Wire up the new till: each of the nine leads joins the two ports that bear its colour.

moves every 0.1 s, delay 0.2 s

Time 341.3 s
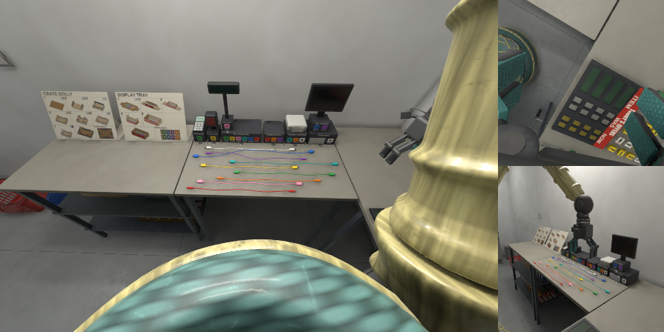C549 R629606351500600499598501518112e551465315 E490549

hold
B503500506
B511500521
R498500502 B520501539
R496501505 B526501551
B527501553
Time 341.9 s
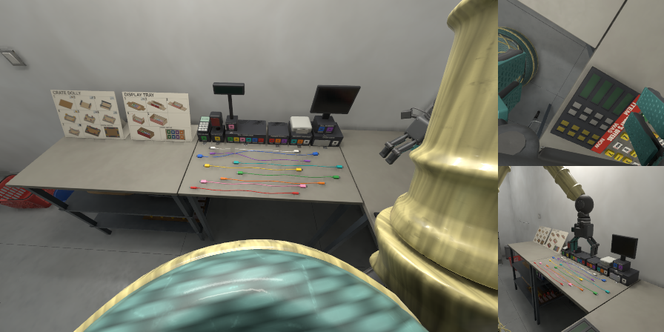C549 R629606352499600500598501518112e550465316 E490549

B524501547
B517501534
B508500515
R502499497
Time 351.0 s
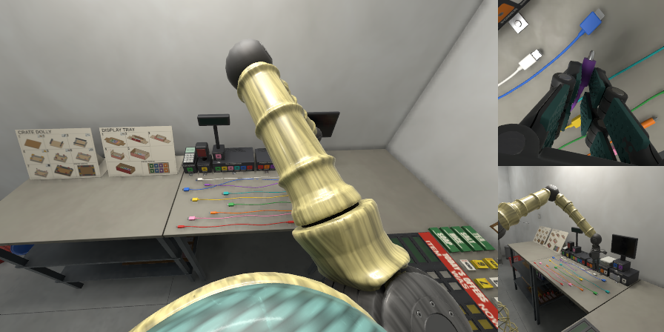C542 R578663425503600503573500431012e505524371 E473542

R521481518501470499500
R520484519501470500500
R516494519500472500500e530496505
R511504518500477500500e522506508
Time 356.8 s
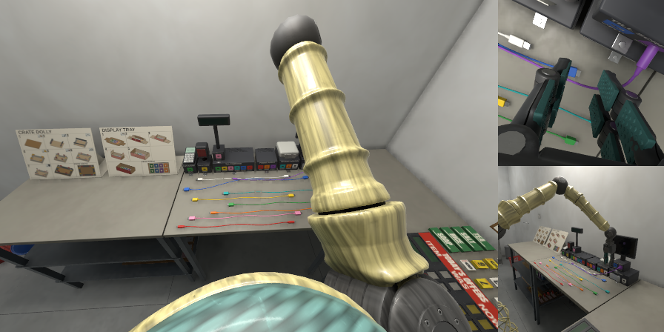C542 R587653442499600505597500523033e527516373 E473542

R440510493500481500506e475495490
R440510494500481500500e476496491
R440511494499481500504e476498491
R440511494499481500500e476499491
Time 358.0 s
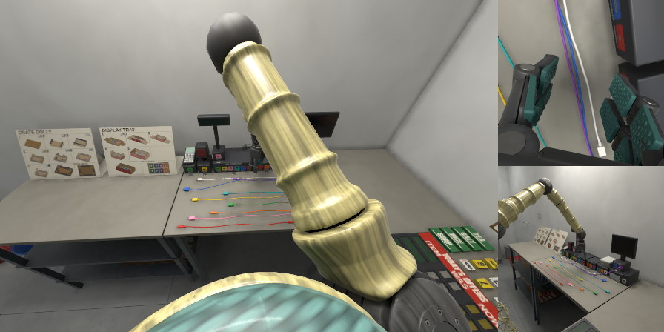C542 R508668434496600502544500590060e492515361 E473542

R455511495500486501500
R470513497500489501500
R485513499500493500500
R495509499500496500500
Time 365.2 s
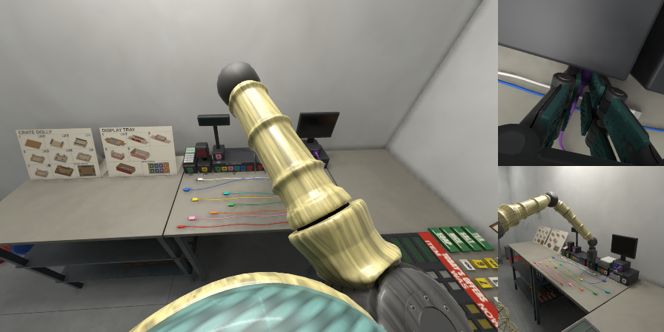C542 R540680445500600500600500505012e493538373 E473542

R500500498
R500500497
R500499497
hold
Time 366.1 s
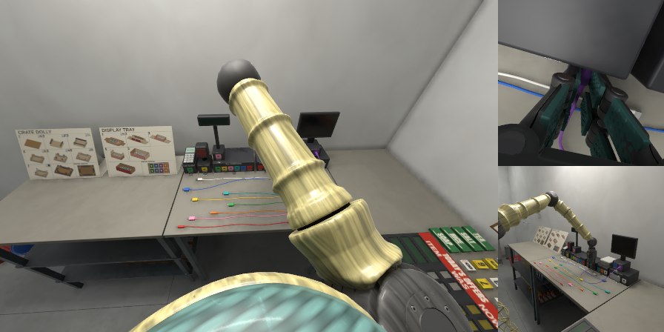C542 R540680443500600501600500505022e493536372 E473542

R500497497
R500491491e496490494
R504483484500501500500e496483491
R510477480500504500500e499477489
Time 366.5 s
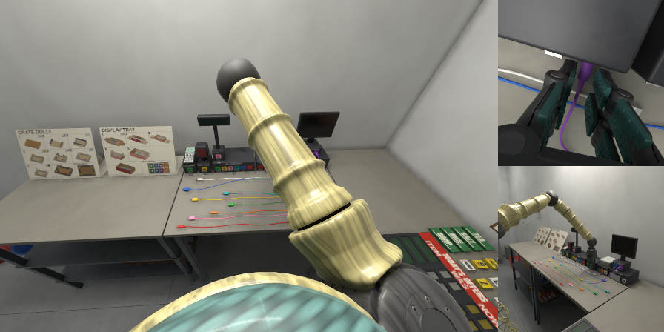C542 R540679442500600501600500505022e493536371 E473542

R520477482500511500510e502481492
R530482489501521499500e503491497
R537487495501528499515e505499502
R540488499500530499500e506504505
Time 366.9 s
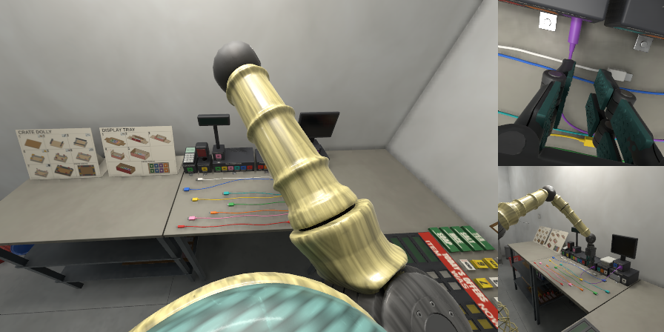C542 R546670435501600502600500492032e493527368 E473542

R541488499500530499508e507507507
R540488499501530499500e508507507
R540489498501530499507e510507508
R541490498501530500500e511509509
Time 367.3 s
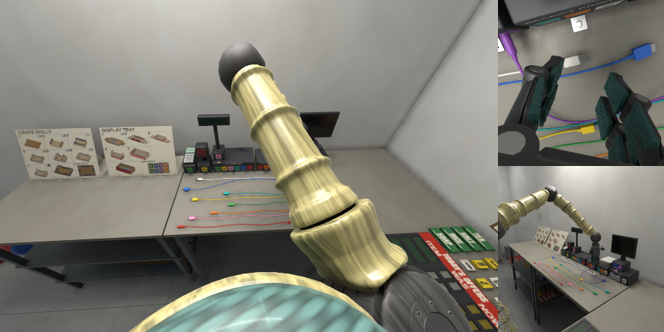C542 R564664434503600502586498449048e496528369 E473542

R536498499501528500504
R528512499500526499500
R518523500500525499500
R507529500501523499500e500528510
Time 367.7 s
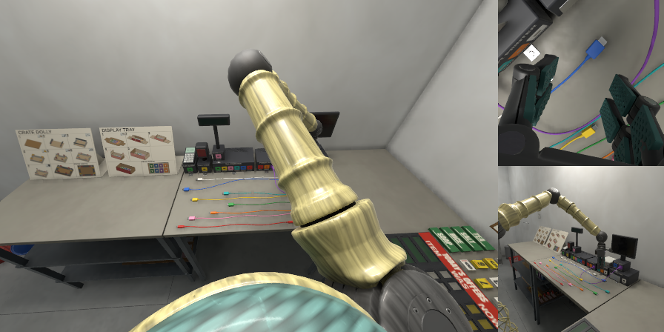C542 R580662434504600502555499417060e501531373 E473542

R501527499501520500500e496526507
R499519499501514500500
R500510500500508500500
R500504499500503500500
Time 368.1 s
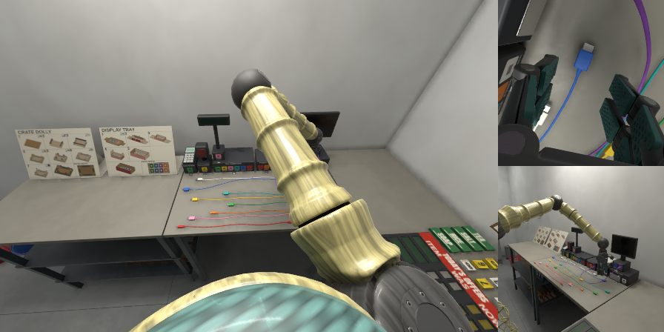C542 R584674433505600500525499403060e502543377 E473542

hold
hold
hold
R500506501500500500469
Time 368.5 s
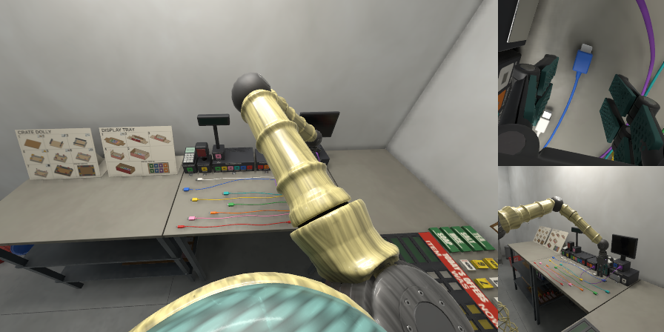C542 R584676433505600500521499402060e502545378 E473542

R500514501
R500521500
R500523500500501500500e503516505
R499520500e502514504
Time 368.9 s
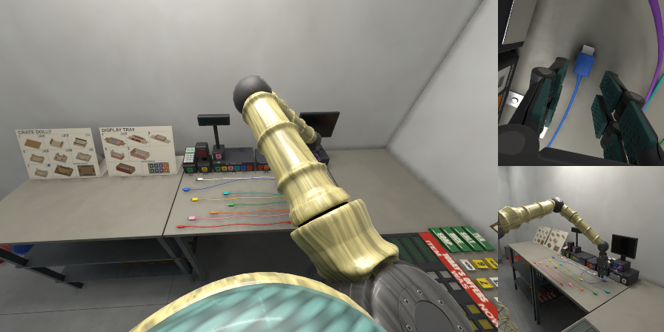C542 R584681434505600500521499402029e503549380 E473542

R499513500e502510503
R500506499
hold
hold
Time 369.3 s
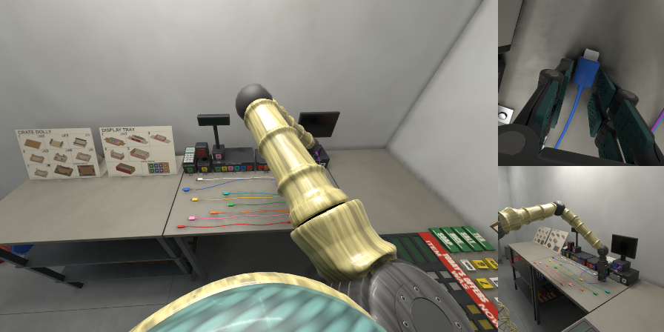C542 R584688434505600500520499402029e504553381 E473542

R500500500500500500471
hold
hold
hold
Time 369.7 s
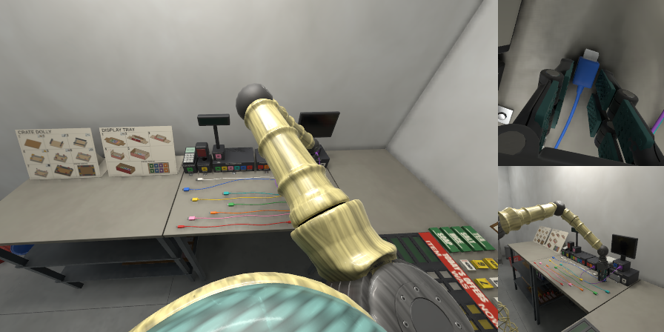C542 R584688434505600500520499402020e504553381 E473542

hold
hold
R500491499500498500500
R500481499500495500500
R499474500500487500500
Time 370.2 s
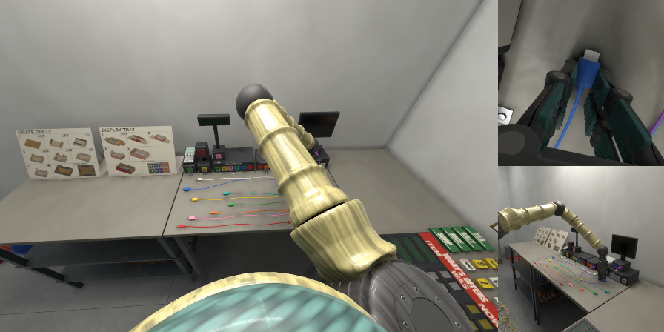C542 R584687434505600500521499402020e504552381 E473542

R499470500500478499500e500474493
R500466500500472499500e500470491
R500464499500468500500e505467491
R500463500500468500500e508465490
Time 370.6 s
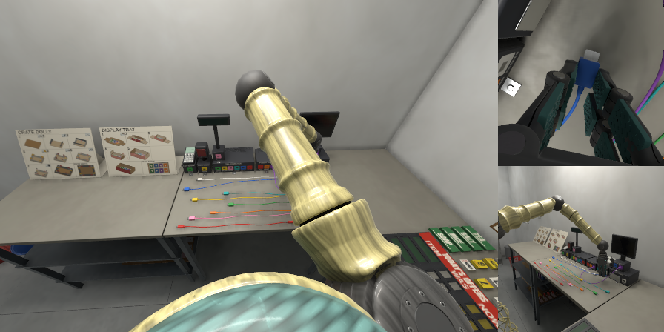C542 R584674434505600502549499413020e505541378 E473542

R501463500499468500500e510465489
R504464502499467500500e515467490
R510468506500468500500e520471493
R518478511500470500500e527481499
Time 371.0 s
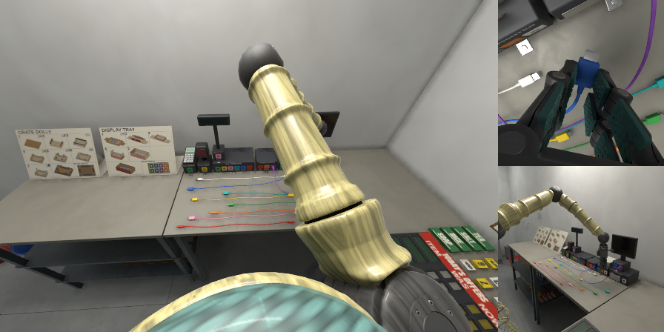C542 R585658434503600504585499448020e509525373 E473542

R522489515500471500500e533490504
R517504516500474500500e531499507
R509513516500477500500e525506509
R503517513500485500500
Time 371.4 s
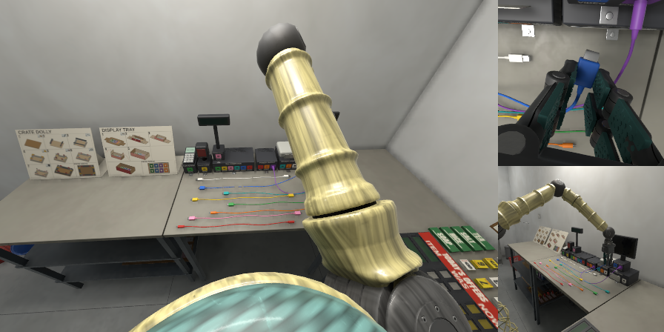C542 R592652440501600504599500485020e519520374 E473542

R499514510501493500500
R499508505
hold
R499499499500500500500
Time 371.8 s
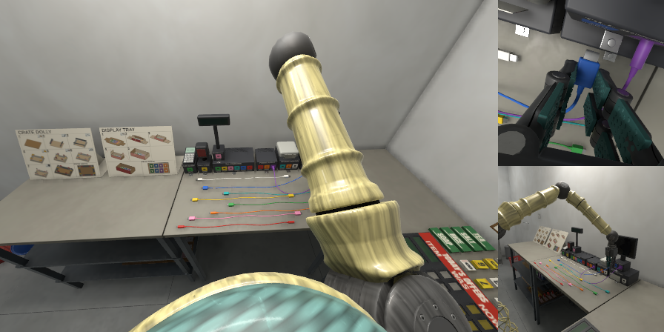C542 R593659445500600504600500504020e527524377 E473542

hold
hold
R500499503
R499499508
R499500510
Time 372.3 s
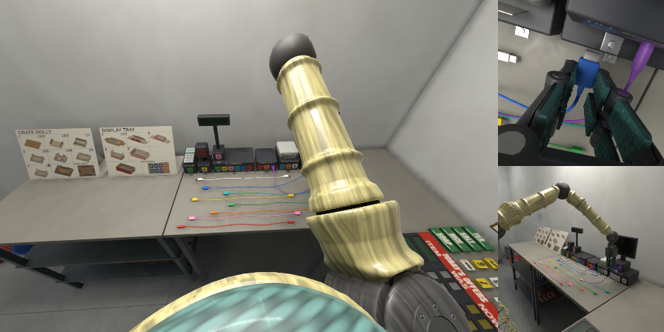C542 R593659445500600504600500504020e528524378 E473542

R499500509
R499499507
R499499506
R499499505
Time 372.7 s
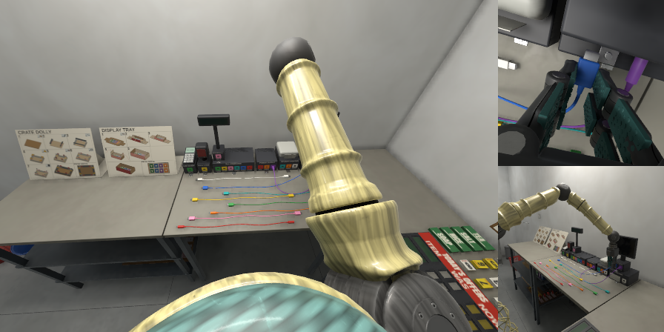C542 R593660449500600504600500504020e528526378 E473542

R499499505
R499499507
R500499509e498506502
R500499511
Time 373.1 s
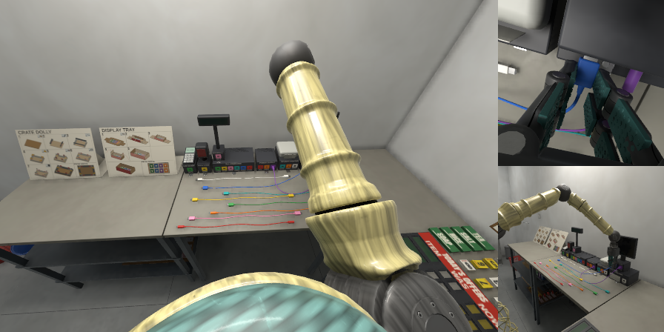C542 R593660451500600503600500504020e528528379 E473542

R500499511502500499500
R500499509
hold
R500499502
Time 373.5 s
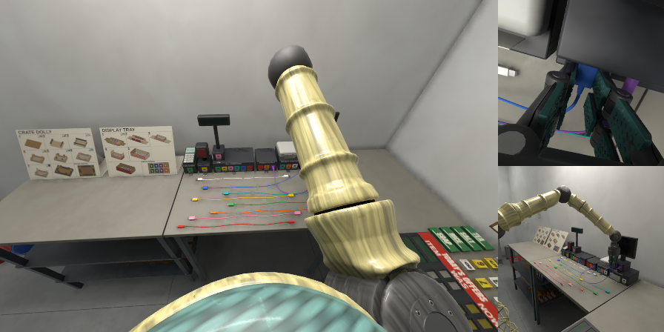C542 R593659453500600502600500505020e527530381 E473542

R500499497
R500499496
hold
hold
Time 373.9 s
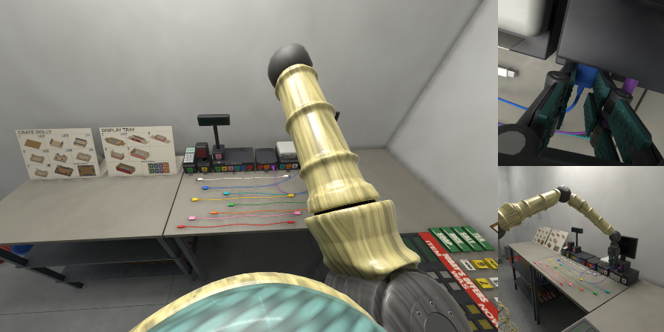C542 R593660452500600504600500505020e527528379 E473542

R499498497500500500510
hold
hold
hold
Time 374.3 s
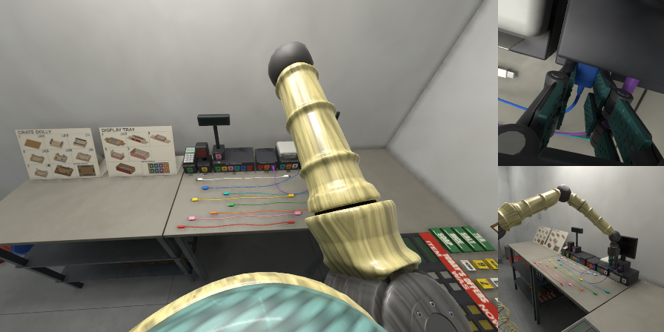C542 R593660452500600505600499505026e527528379 E473542

R500497496
R500491491
R498485484
R493481479500502500500
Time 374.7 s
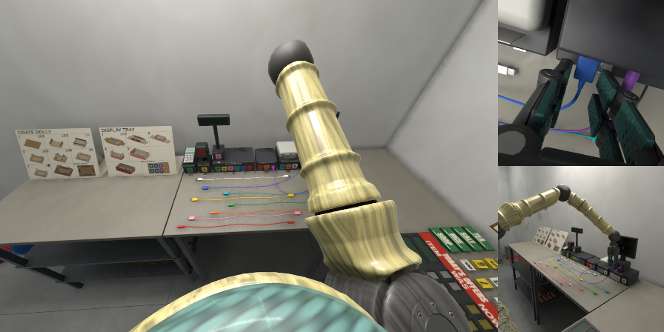C542 R593658451500600505600500505030e527527378 E473542

R486483480500508500505e480485488
R479491486499517500500e469497491
R473498491499524500506e463505493
R469501494499528500500e460509493
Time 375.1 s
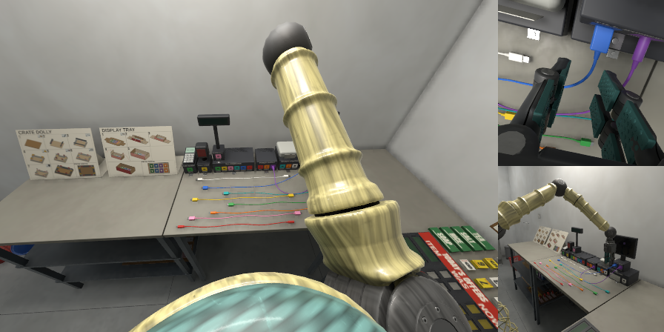C542 R589651443500600505600500496035e523519375 E473542

R469504494500529500505e460514494
R470507494500529500500e462516494
R472513494500530500506e466519495
R475518496500529500500e470523497
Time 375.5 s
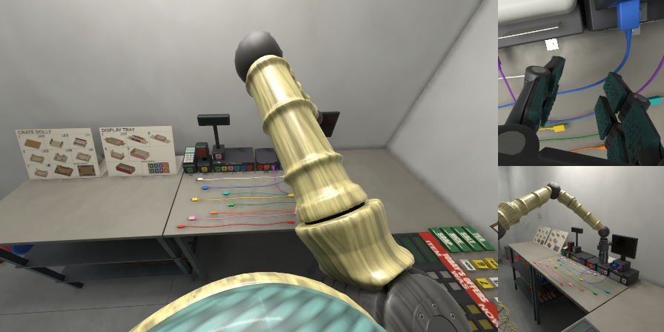C542 R574653440503600504586499450046e502525370 E473542

R477522496500529500505e473525498
R478523496500529500500e475525498
R478522495500529501500e478524498
R477522496500529501500e478524497
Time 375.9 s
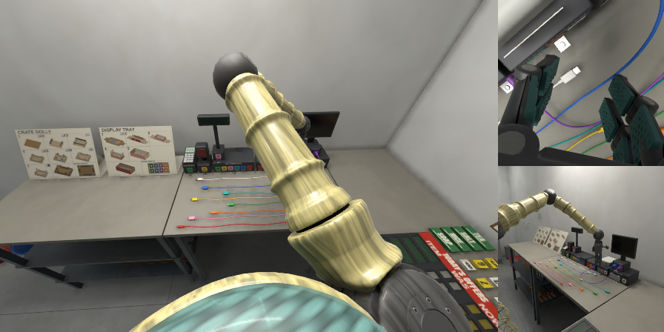C542 R565661438505600502560499420058e492532369 E473542

R480522496500527500500e481523497
R484521497500524500500e486520498
R490517498500519500503e491515499
R495512499500513500500e496512501
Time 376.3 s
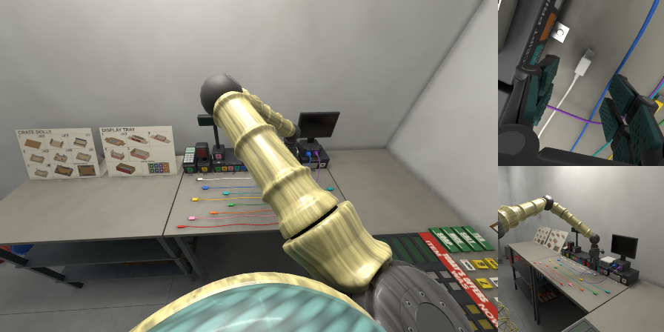C542 R556671437506600500522499402058e482543368 E473542

R499507499500508501500e498508501
R500503499e500503501
R500500500
hold
